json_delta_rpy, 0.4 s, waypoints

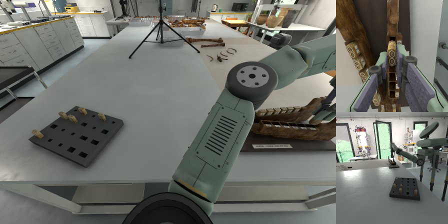R 540 -529 158, 0 0 -100, -99 12 0, 13. Base. Head -1 43. Camera 239 -1 450, 73 -1 -68, -1 -100 0

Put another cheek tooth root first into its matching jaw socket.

{"arm": {"position": {"x": -1.0, "y": -0.4, "z": -22.7}, "rotation": {"roll": 0.0, "pitch": 0.1, "yaw": 0.5}, "grip": 0.07}}
